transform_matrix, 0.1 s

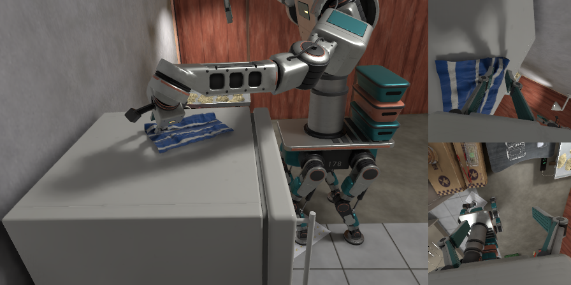R 468 -300 1047, -15 0 -99, 0 -100 0, 144. L 670 586 894, 38 -67 -64, 32 -56 77, 30. Camera 442 1355 1238, 8 -88 -47, -100 -6 -7
right matrix: 0.988 0.001 -0.153 0.468 0.001 -1.000 -0.001 -0.300 -0.153 0.001 -0.988 1.047; gripper: 0.144
left matrix: 0.870 0.316 0.378 0.670 0.493 -0.559 -0.667 0.586 0.001 0.766 -0.642 0.894; gripper: 0.030

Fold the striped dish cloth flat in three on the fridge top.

right matrix: 0.988 0.001 -0.153 0.468 0.001 -1.000 -0.002 -0.300 -0.153 0.001 -0.988 1.047
left matrix: 0.870 0.315 0.378 0.676 0.492 -0.561 -0.666 0.575 0.002 0.765 -0.643 0.888
